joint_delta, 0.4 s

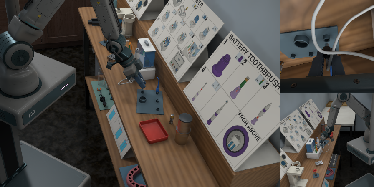R joints -64 37 -15 126 39 -15 -9, 424 354 854, 52 20 -83, -39 92 -3, 13. Torso joints 528. Base. Camera 942 -789 1811, -32 71 -63, 88 47 8

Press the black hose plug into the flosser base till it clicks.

R429390425559509563440487 B500500500
